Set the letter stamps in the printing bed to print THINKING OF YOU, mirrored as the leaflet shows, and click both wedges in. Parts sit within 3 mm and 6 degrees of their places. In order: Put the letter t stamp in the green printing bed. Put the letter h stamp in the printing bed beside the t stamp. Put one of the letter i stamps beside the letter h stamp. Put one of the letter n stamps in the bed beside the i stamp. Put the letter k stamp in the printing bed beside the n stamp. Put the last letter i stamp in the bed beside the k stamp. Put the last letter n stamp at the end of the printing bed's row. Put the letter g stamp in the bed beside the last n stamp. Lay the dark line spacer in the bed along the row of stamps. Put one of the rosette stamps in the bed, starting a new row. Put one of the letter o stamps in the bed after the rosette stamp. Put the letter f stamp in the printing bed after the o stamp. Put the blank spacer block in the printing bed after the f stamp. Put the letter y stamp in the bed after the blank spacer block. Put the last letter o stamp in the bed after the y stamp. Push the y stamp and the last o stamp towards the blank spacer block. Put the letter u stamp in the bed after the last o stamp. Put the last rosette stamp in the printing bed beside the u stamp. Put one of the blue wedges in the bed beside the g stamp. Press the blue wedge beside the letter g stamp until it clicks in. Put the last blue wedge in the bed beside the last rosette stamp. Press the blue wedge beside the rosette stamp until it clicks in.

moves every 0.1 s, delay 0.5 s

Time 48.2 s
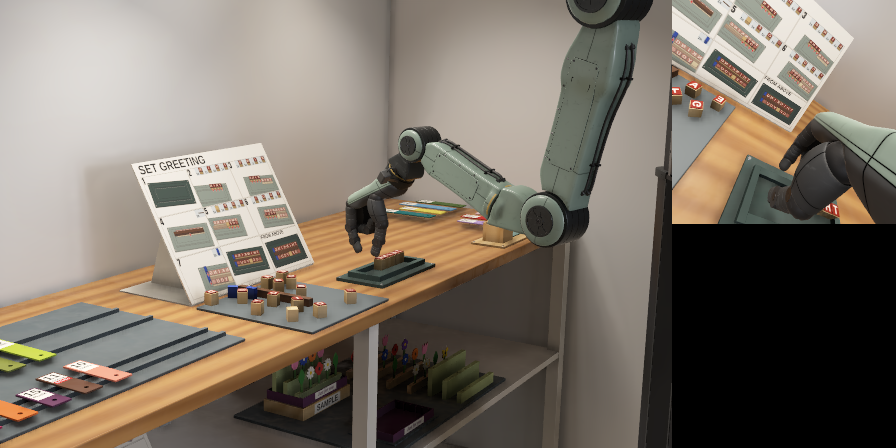C511 R517620791500600500430500572014t519533649i520579650m508553589r487549579e601589718

R474503446499512500500
R473505445499513500500
R473507446499512500500
R474508448499511500500
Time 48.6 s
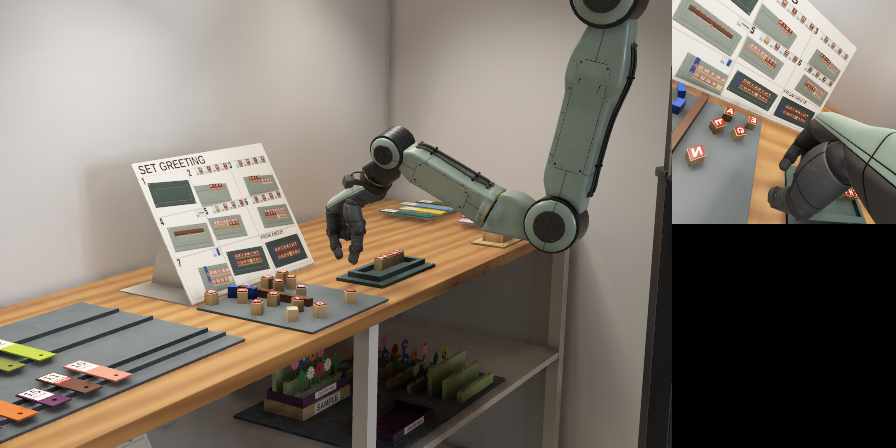C511 R506619768500600501445499583014t519533649i520579650m508552589r487549579e600590711

R479508456499510500500
R485506468499507500500
R492504482499504500500
R497501494
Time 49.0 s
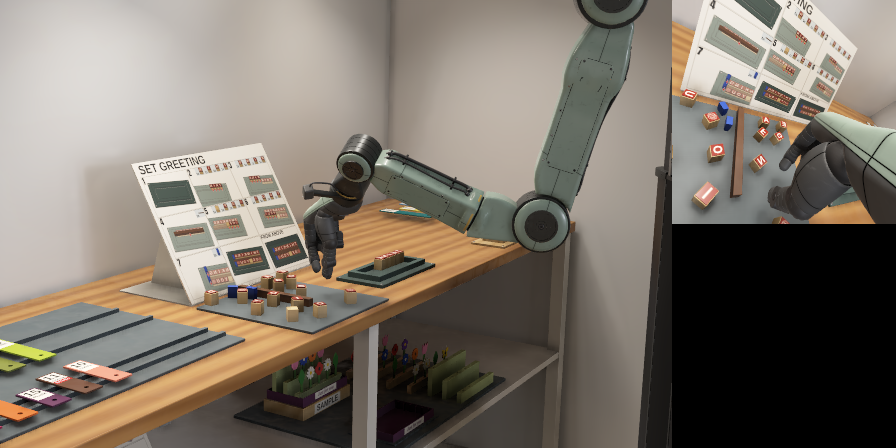C511 R493620744500600501462499592014t519533649i520579650m508552589r487549579e592588707

hold
hold
R499503504
R498506507
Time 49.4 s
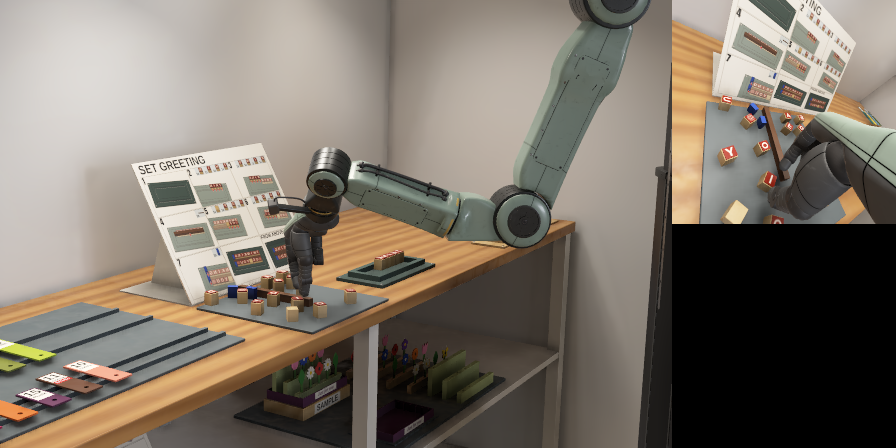C511 R485624727500600501475499597014t519533649i520579650m508552589r487549579e581585702

R498509505
R499511502
R500510500
R500507500t500502500i500498500
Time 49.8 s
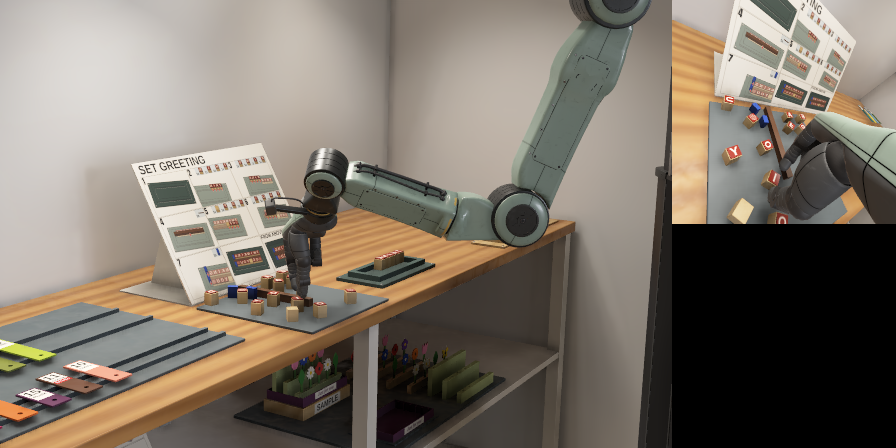C511 R484624727500600500475500597014t519533649i520579650m508552589r487549579e580585701

R500504500t500506500i500495500
Ri501495500
Rt500505500i501495500
Rt501503499i501496499
